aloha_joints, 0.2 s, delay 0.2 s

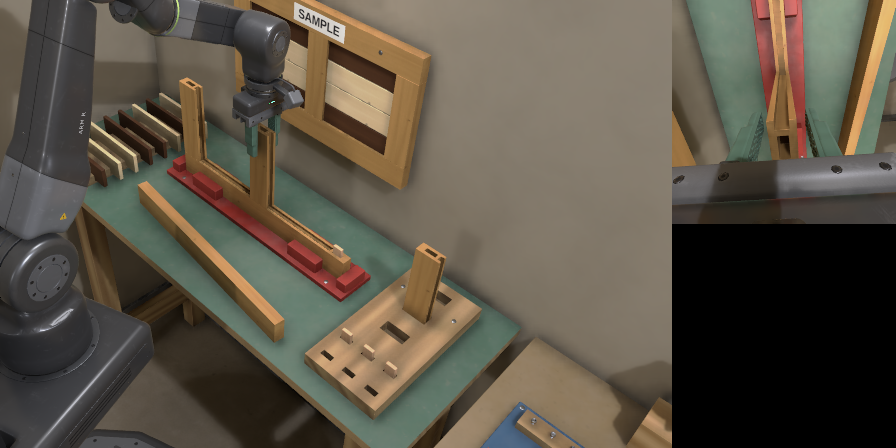R joints 8 34 83 0 64 101, 544 -135 206, 0 0 -100, -95 32 0, 44. Torso joints 471. Base. Camera -413 -644 973, 70 25 -66, 40 -91 8
[0.143, 0.591, 1.444, 0.001, 1.110, 1.758, 0.40, 0.471, 0.000, 0.000, 0.000]

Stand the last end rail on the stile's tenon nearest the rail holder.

[0.166, 0.527, 1.369, 0.001, 1.248, 1.734, 0.40, 0.471, 0.000, 0.000, 0.000]
